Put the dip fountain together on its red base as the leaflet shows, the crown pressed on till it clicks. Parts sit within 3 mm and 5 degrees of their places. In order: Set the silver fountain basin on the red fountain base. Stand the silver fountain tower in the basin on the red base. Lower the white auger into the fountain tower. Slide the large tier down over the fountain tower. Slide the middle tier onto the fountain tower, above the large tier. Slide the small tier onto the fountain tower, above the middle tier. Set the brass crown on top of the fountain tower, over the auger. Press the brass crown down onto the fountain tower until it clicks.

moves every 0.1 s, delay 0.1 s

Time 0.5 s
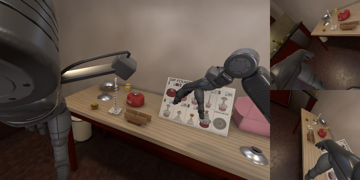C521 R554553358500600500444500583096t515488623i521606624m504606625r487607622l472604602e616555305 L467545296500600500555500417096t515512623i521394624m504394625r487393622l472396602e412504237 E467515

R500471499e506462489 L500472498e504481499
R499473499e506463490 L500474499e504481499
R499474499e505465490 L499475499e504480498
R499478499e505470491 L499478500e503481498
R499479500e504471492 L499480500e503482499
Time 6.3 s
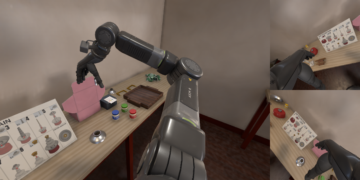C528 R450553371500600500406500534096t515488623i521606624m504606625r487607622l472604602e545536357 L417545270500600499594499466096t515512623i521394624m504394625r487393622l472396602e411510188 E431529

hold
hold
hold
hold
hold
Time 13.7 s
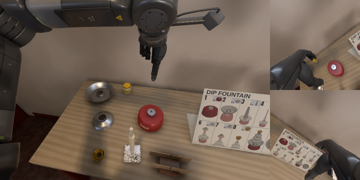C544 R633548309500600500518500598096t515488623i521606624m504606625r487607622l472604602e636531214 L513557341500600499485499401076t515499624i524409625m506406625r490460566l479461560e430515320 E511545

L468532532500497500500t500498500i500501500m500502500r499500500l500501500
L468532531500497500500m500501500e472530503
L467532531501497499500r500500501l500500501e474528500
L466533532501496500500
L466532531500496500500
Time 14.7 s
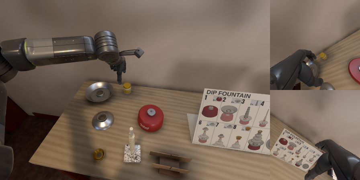C544 R633548309500600500518500598096t515488623i521606624m504606625r487607622l472604602e637531214 L481589372500600500495499400072t515497624i524410625m506410625r490460566l479461560e406537317 E511545

L465532529501497499500
L465533529501497499500
L465533528500497500500
L464533528500496500500
L465533528501496500500
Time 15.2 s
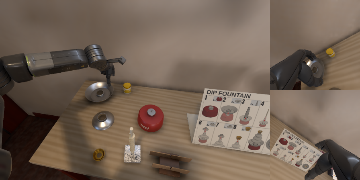C544 R633548309500600500518500598096t515488623i521606624m504606625r487607622l472604602e637532214 L461609388500600499502499400072t515497624i524410625m506410625r490460566l479461560e400548314 E511545

L465533527501497500500
L465533526501497500500
L465535525501497500500
L467536524501497500500e508514505
L469538522
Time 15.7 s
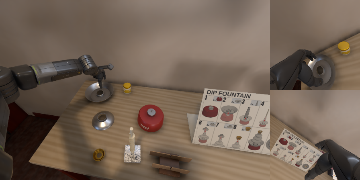C544 R633548309500600500518500598096t515488623i521606624m504606625r487607622l472604602e637532214 L443627401500600500507500400072t515497624i524410625m506410625r490460566l479461560e401556315 E511545

L473539519500499500500
L481538512
L492532505
L498519501
hold
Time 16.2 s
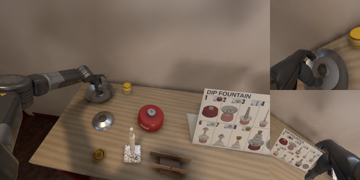C544 R633548309500600500518500598096t515488623i521606624m504606625r487607622l472604602e637532214 L434644407500600499508499400072t515497624i524410625m506410625r490460566l479461560e406564316 E511545

hold
hold
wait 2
L499498499
hold
hold
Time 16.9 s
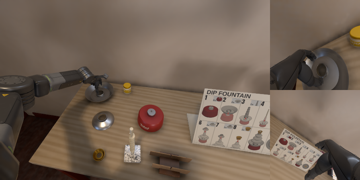C544 R633548309500600500518500598096t515488623i521606624m504606625r487607622l472604602e637532214 L434645407500600500508500400072t515497624i524410625m506410625r490460566l479461560e406564317 E511545

hold
L498506500t500495500i500505500m500505500
L497513500501500499500t500486500i499507500m500506499r500500499l500500499
L498517500t500498500i500503500m500502500
L499517500t500493500i500504500m500504500
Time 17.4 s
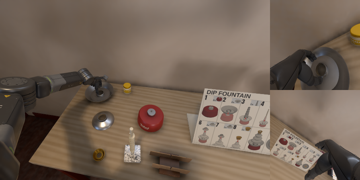C544 R633548309500600500518500598096t515488623i521606624m504606625r487607622l472604602e637532214 L434649407500600500508500400058t515488624i523415625m506414625r490460566l478461559e408567317 E511545

L499516500t500504500i500499500m500500501
L499515499t500502500r500500501
L500509499i500499500
hold
hold
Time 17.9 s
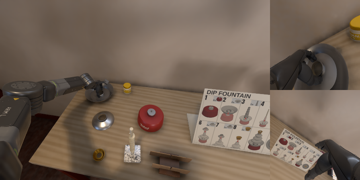C544 R633548309500600500518500598096t515488623i521606624m504606625r487607622l472604602e637532214 L434655407500600500508500400062t515492624i524415625m506415626r490460566l478461559e410571317 E511545

hold
L499501499500500501500t500494500i500506500m500506500
L499502500t500489500i500512500m500511500
L499502500t500493500i500508500m500508499
Lt500493500i500501500m500501499r500500499
Lt501481497i499505499m500504498r500500497l501500498
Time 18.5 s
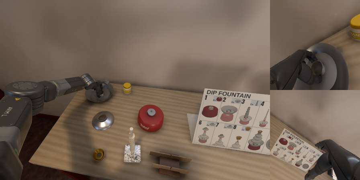C544 R633548309500600500518500598096t515488623i521606624m504606625r487607622l472604602e637532214 L433656407500600500508500400053t515489625i524421625m506421625r490460566l478461559e411571318 E511545

Lt502470494i499511498m500509497
Lt502472494i499513498m500511497r500500497l501499497
Lt502471494i499518498m500516497r500500497
Lr500500497l500500498
Lr500500497l500500498
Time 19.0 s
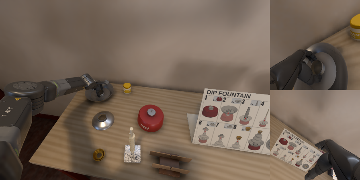C544 R633548309500600500518500598096t515488623i521606624m504606625r487607622l472604602e637532214 L434656407500600500508500400050t515486624i525420625m506421625r490460562l479460556e411571317 E511545

Lt503471493m500514496r500500497l500500498
hold
Lt503470493r500499497l500499498
hold
L500498499
L500486499i497516497r499499499l500499498
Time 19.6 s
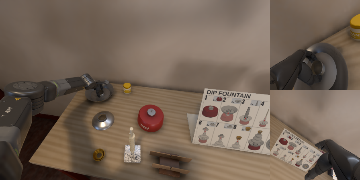C544 R633548309500600500518500598096t515488623i521606624m504606625r487607622l472604602e637532214 L434656407500600500508500400050t515486624i525420626m506421625r490459557l478459552e411571317 E511545

L500472500500498500500
L503456502500493500500
L508447502500489500500r500499499
L512441503500486500500
L513443504500485500500
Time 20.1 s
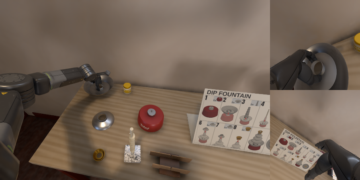C544 R633548309500600500518500598096t515488623i521606624m504606625r487607622l472604602e637532214 L436638408499600500519500402050t515486624i524420625m506422625r490458556l478458551e407563317 E511545

L513449504500487500500
L510459503500490500500
L505476501499494500500
L501490500
hold
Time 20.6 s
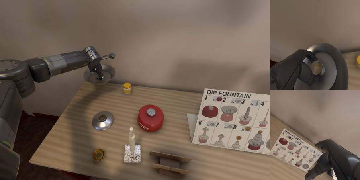C544 R633548309500600500518500598096t515488623i521606624m504606625r487607622l472604602e637531214 L441619410499600499537500407050t515486624i524420625m506422625r490458556l478458551e410553320 E511545

hold
hold
B500499501
B499494502
B498488504
B497481507
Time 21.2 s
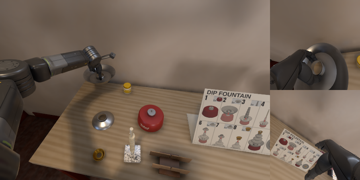C544 R634547308500600500518500598096t515488623i521606624m504606625r487607622l472604602e639532213 L441619410500600499536499407050t515486624i524420625m506422625r490458556l478458551e412553319 E511545

B496475510
B495469512
R502500498 B495463514
B494458516
B493454518
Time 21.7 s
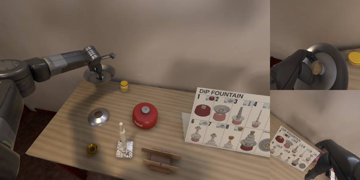C544 R633547309500600500518500598096t515488623i521606624m504606625r487607622l472604602e640532214 L441619410500600499536500407050t515486624i524420625m506422625r490458556l478458551e412553319 E511545

B493450519
B492447520
B492443522
B492441522
B491438523
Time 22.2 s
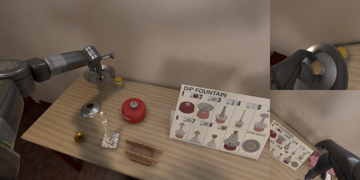C544 R633547309500600500518500598096t515488623i521606624m504606625r487607622l472604602e641531214 L441619410499600499536500407050t515486624i524420625m506422625r490458556l478458551e413553318 E511545

B491438524
B491437524
B491437524
B492438524
B492439523
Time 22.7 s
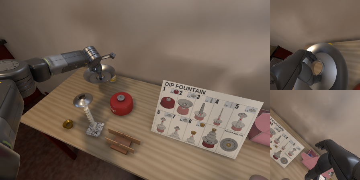C544 R633548309500600500518500598096t515488623i521606624m504606625r487607622l472604602e640531214 L441618410499600499536500407050t515486624i524420625m506422625r490458556l478458551e413553318 E511545

B492442522
B492444521
B492447520
B493452518
B494457517
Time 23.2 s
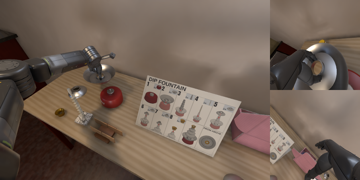C544 R633548309500600500518500598096t515488623i521606624m504606625r487607622l472604602e638531214 L440618410499600499536500407050t515486624i524420625m506422625r490458556l478458551e411553319 E511545

L497500500 B494461515
Lt504470493m500513497r500499500 B495466513
B496472511
B497477509
B497483506
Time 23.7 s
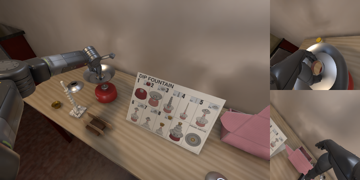C544 R633548309500600500518500598096t515488623i521606624m504606625r487607622l472604602e637531214 L440619410499600499536500407050t516486624i524420625m506422625r490457556l478458551e410553320 E511545

B498490504
B499496502
hold
hold
hold
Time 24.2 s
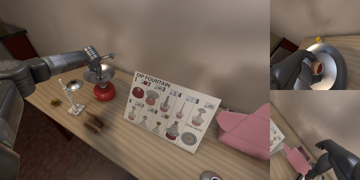C544 R633548309500600500518500598096t515488623i521606624m504606625r487607622l472604602e636531214 L440619410499600499536500407050t516486624i524420625m506422625r490457556l478458551e410553320 E511545

hold
hold
hold
hold
hold
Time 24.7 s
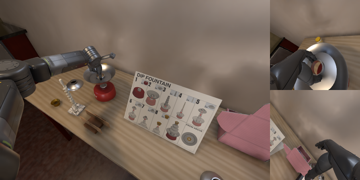C544 R633548309500600500518500598096t515488623i521606624m504606625r487607622l472604602e636532214 L441619410499600499536500407050t516486624i524420625m506422625r490457556l478458551e410553320 E511545

L502493495t502470493
L506491492
L506504491501499500500
L505523492501498500500
L502533495
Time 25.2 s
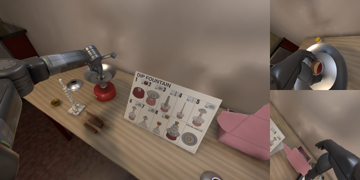C544 R633548309500600500518500598096t515488623i521606624m504606625r487607622l472604602e637532214 L443620407499600500537500407050t516486624i524420625m506421625r490457556l478458551e409554320 E511545

L501531498
L499519499
L499506499
hold
hold
